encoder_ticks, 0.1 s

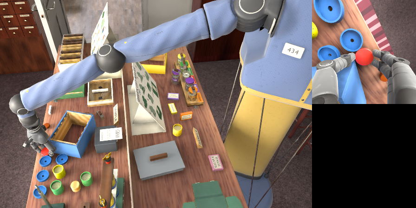R joints 49 61 -68 19 -68 8 142, 546 -1015 802, 0 -1 -100, -10 -99 1, 45, tips 0 -35 177, 15 32 178, -15 32 178. Torso joints 887. Base. Camera 1070 -195 1956, -65 -25 -72, -37 93 0
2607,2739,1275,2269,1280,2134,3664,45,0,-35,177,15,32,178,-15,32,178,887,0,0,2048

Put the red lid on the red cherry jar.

2601,2754,1286,2299,1278,2120,3677,27,0,-9,168,15,13,172,-15,13,173,887,0,0,2048
